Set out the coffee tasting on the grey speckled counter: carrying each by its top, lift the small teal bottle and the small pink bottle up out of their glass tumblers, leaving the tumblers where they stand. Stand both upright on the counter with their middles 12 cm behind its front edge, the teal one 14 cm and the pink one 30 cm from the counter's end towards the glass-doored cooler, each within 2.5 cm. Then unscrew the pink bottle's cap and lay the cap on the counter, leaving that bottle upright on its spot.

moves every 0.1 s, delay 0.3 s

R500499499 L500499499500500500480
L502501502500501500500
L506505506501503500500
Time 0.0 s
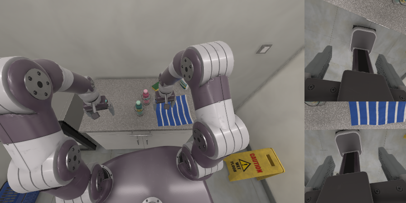C556 R516657348500600500598500521094e529546305 L435647328500600499598500520094e442538282

L512511514502505501500
L518517523503507501500
L524522530503509500500
L527526534503510500500
L529527537504510500500
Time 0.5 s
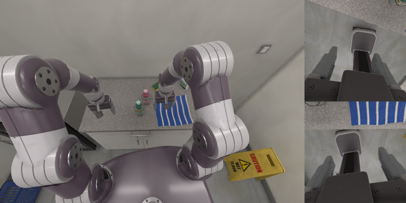C556 R516656348500600500598500521094e529546306 L440652334499600501599501513074e444542288

L529527537504510499500
L529527537505509499500
L529528537505508499500
L529528537505507499500
L529527537504507499500
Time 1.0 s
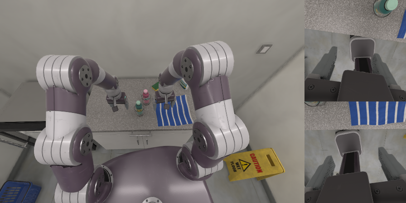C556 R515657348500600500598500521094e529546305 L454667354500600507600500495074e451555306

L528525535504506499500
L525523532504505499500
L519518525504504500500
L513512516503503500500
L507506508502502499500
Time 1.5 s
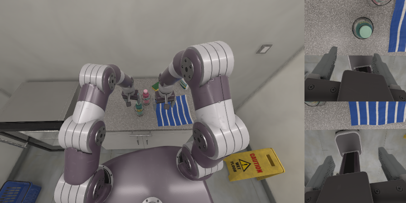C556 R515657348500600500598500521094e529546305 L469681373502599512599500484074e459573319

hold
L500499500
hold
hold
hold
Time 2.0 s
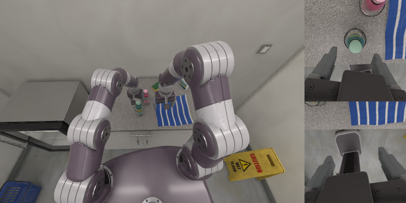C556 R515657348500600500598500521094e529546305 L473685378503599515598500480074e461579321

hold
L500498498
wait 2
L499500499
L500505500
L500511501500500500478
L500519502
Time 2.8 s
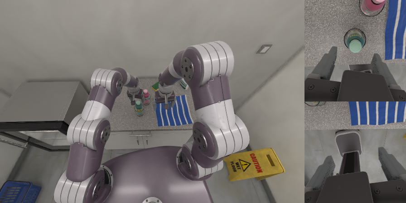C556 R515657348500600500598500521094e529546305 L473685378503599515598500480074e461578321

L501523503
L501519502
L500512501
L500506500
hold
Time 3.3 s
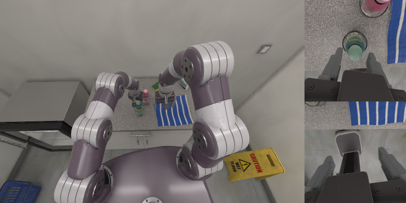C556 R515657348500600500598500521094e529546305 L473695379503599514598500480052e462587324

hold
L499499499500500500460
L499499499500500500460
L500499499500500500460
hold
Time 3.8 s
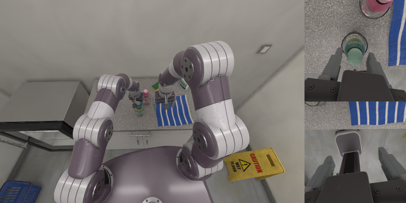C556 R515657348500600500598500521094e529546305 L473697380503599514598500480041e462588325

L500498499
L500493499
L500485499
L500472499
L499461498
L499457498
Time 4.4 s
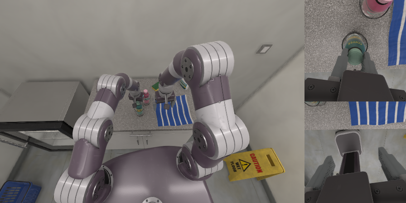C556 R515657347500600500598500521094e529546304 L473694380503599514598500480031e462586324

L500459499
L500469499
L500479499
L499489499
hold
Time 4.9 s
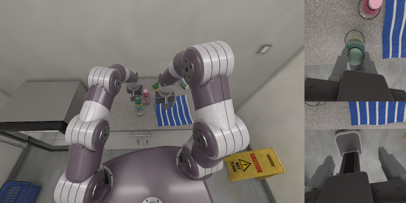C556 R515657348500600500598500521094e529546305 L473675380503599514598500480031e461573319

hold
hold
L494498498501499500500
R500500499500500500480 L486498497501497500500
R498501501501500500500 L474498496500494500500
R496503505503499501500 L463498496500492500500
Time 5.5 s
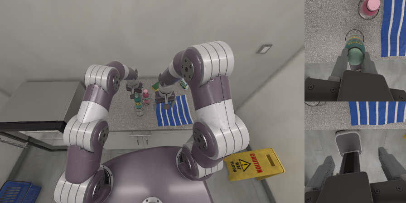C556 R515657347500600500598500521094e529546305 L473673380503599514598500481031e460572318

R493507511507498502500 L454499495500490500500
R490511517510498503500 L449500494500489500500
R487514523513498504500 L447501494500488501500
R485517528515497505500 L448503494500488501500
R484519531517497505500 L448506494500488500500
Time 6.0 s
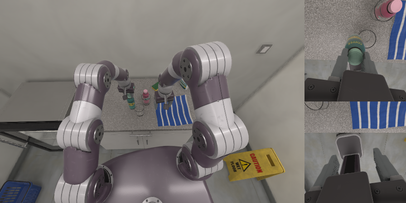C556 R514659352498600507597501522074e528548307 L455673378501599515600499494031e449569318

R483519532518497505500 L448509494500488500500
R482518533518497506500 L448510494500489501500
R483518533518497506500 L448510494500489501500
R483518532518497505500 L449511495500489501500
R483518532518497505500 L450512494500488501500
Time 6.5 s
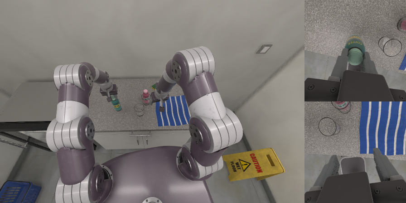C556 R505669368488593534596502528074e524557315 L427677376498599515599499516031e435572318

R483517532519497506500 L450512494500489501500
R484517531518497506500 L451514495501490501500
R484517530518498506500 L457520496501491501500
R485516529517498506500 L466526496500492500500
R488513524515498505500 L479526497500495500500
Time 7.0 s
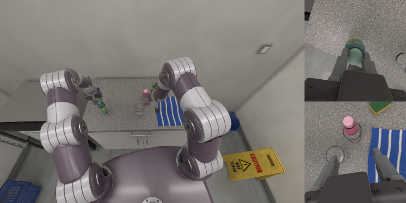C556 R496680386477577560594502534074e519574325 L400684373495599513593500536031e420581317

R491509519512499504500 L490522498
R494506513509499503500 L498515499
R497503508506500502500 L501508499
R500501503 L502503499
R501499500501500500500
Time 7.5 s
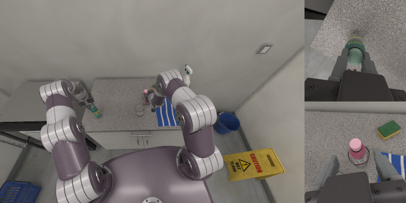C556 R489687399470557576593500537074e516591331 L387698372494599513590500545031e413593318

R501499499
hold
hold
hold
hold
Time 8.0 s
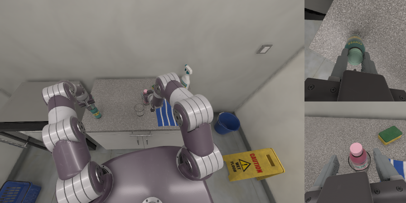C556 R488688401469554578593500537074e516593332 L386699372493599513590500544031e413594319

R502498499
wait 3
R499502504 L501500498500499500540
R497506510500500500478 L501500498500499500540
R495510517 L501500499500500500539
R494512520
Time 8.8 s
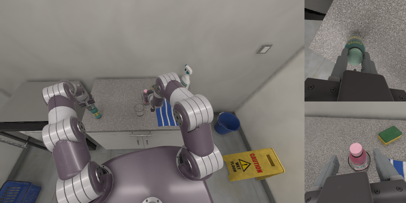C556 R488689402469554578593500537074e516593332 L386700372493599513589500545035e413594319

R495510517
R497506511
R499502504
hold
hold
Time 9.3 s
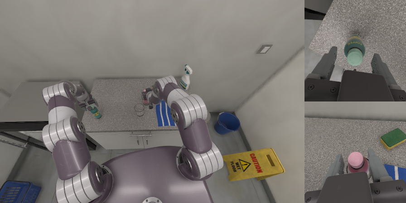C556 R485694411469554578593500537052e515601335 L386700372493599513589500545074e413594319

R501499499500500500460
R501499499500500500460
R501499499500500500468
hold
R501498499 L501498499
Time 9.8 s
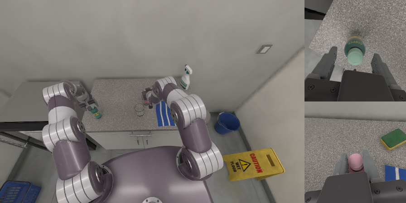C556 R485694411469554578593500537031e515602335 L386700372493599513589500545074e413594319

R501493499 L501495499
R501485499 L501491499499500500500
R500472499 L501485498498500499500
R500462499 L501480498497500498500
R501457499 L501477499497500498500
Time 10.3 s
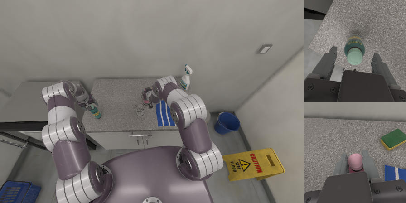C556 R485692411469554578593500537031e515599335 L387698372494599512589500545074e413593318

R501459500 L501478499497500499500
R501468501 L501484499498500499500
R500479500 L501489499
R500489500 L501494499499500500500
hold
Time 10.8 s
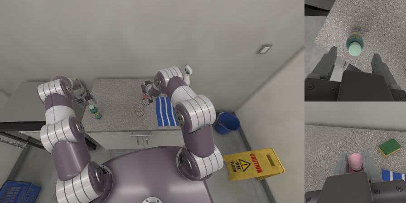C556 R485673411469554578593500537031e516583331 L386688372496600508589500545074e413588318

hold
hold
hold
hold
R501498498
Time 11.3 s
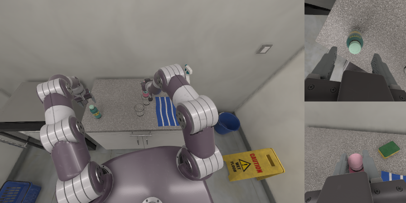C556 R485671411469554578593500537031e517581330 L387687372496600507589500545074e413588318

hold
L502499499
hold
hold
hold
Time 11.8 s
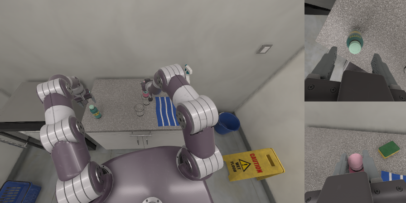C556 R485671411469554578593500537031e517581330 L387687372496600507589500545074e414588318

R496498495500499501500 L501498498500508500500
R489498491500498501500 L501498498499517501500
R480498486500495500500 L501499499499528502500
R470498481500493500500 L501499499499538503500
R463499477500492500500 L500499499499545503500
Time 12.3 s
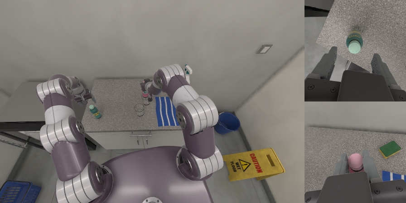C556 R482670409468554578593500538031e516581329 L387687372497600507594501534074e413588318

R458499474501490500500 L500499499498550504500
R456499472500489500500 L501499498498552504500
R455499471500489501500 L502498499498553504500
R456502472500490501500 L501498499498553504500
R457506472500490500500 L501499499498553504500
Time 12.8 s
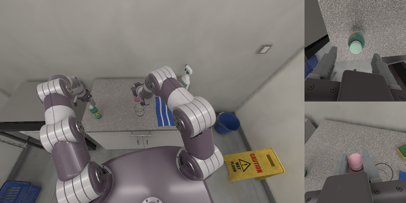C556 R462671398456554572585500552031e507581324 L387687372497600507587506452074e414588318

R458510473500490500500 L501499499498553504500
R459515474500490501500 L501499499498552504500
R461521475500491501500 L502499499498553504500
R465526476500492500500 L502499498498552504500
R472532480500493500500 L502498498499548503500
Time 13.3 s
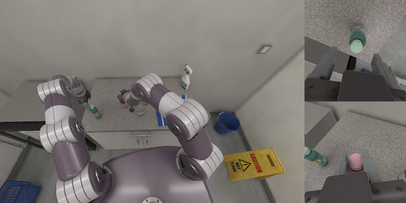C556 R438676383444554563575500567031e496586319 L387687372497600506507507400074e414588318

R480534485500495501500 L501498499499543503500
R489529491500497501500 L501498500499533503500
R496522495 L502498500499522502500
R501515498 L502498499500511501500
R502510499500499500540 L501498498500504500500
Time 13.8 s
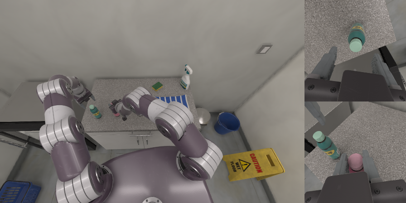C556 R424692374438554556567500574031e488602317 L387687372496600507431502428074e414588318

R501503499500499500540 L501499498
R502500499500500500540 L501499499
R502500499500501500540
R502500499500500500540
R502500499500500500540
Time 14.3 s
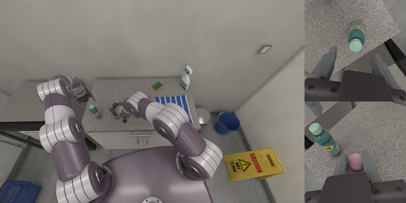C556 R423697374437554556566500575031e487607318 L387687372497600507424502435074e414588318

R502499500500500500539
hold
hold
hold
R501500499 L503499499
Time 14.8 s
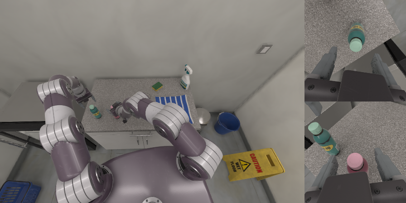C556 R424697374437554556567500575084e487607318 L387687372497600507424502435074e414588318

R501506499 L509499499500501500500
R501513499 L517499499499503500500
R501525499 L529500500499506499500
R502535499 L541502499498508499500
R502540499 L551502499497510499500
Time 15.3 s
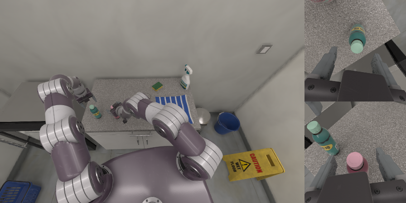C556 R424701374437554556567500575084e487610318 L390687372497600506423502437074e416587318

R502539498 L555502500497511499500
R502530498 L553502499497511499500
R502519498 L546502499498510499500
R502508499 L534501499498507499500
R501502499 L523501498499505499500
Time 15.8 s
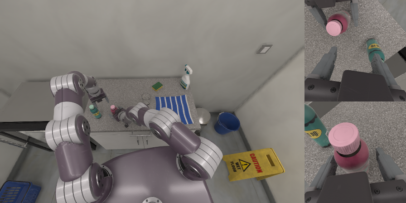C556 R423720374437554556567500575084e487630317 L415689372499600502412500452074e429584321

L511500499
L503499499
hold
hold
R501499498500500500490 L502504499
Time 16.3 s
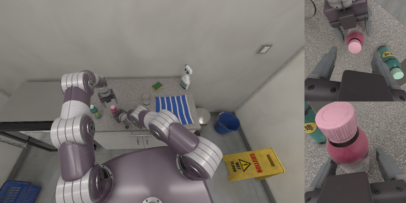C556 R423722374437554556567500575084e487632317 L425690372500600500409500459074e434583323

R501499498500500500464 L503509499500500500478
L503515498
L502517498
R501498499500500500492 L502515498
L502510499
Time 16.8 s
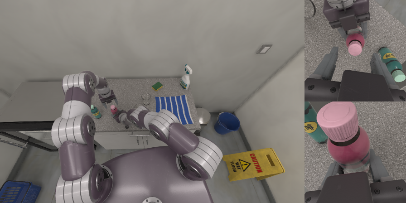C556 R423723374437554556567500575053e487632317 L426694372500600500409500459052e434586324

L502505499
R500498499500500501504
hold
L501499498500500500460
L501499498500500500460
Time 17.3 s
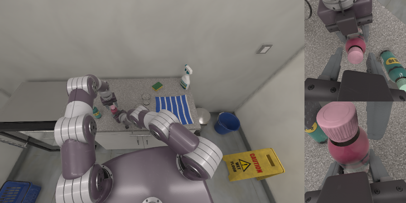C556 R423723374437554556567500575052e487632317 L426699372500600500409500459052e434590325

L501498499500500500460
L502498499500500500490
L502498499500499500490
L502498499500493500490
L501498499500484500500
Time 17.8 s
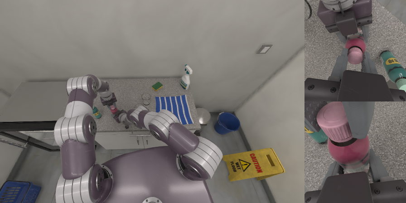C556 R423722374437554556567501575052e487632317 L426699372500600500409500459031e434590324

L501498499500471500500
L501498499500460500500
L502498499500452500500
L502498499500448499500
L502498499500446499500
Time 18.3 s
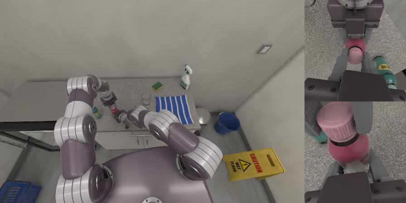C556 R423722374437554555566501575052e487632317 L426699372500600500432500427031e435590324

L502498499500446499500
R501499500501500500500 L502498500500446499500
L502498500500446499500
L502498499500446499500
L502498499500446499500
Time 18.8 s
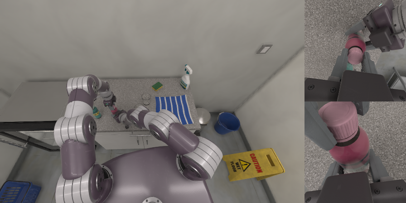C556 R423723374437554556567500575052e487632317 L426699372499600500525500403031e435590324

L502498499500446499500
L502498500501446499500
L502498500501446499500
L501498500501446499500
L501498500501446499500
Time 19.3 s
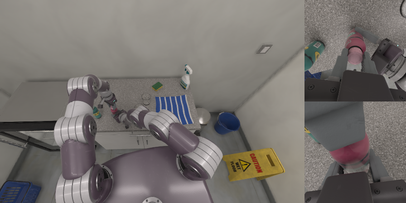C556 R423723374437554556567500575052e487632317 L426699372499600500595501470031e435590324

L501499499501446499500
L502499499501446499500
L502499499501446499500
L502499500501446500500
L501499500501445500500
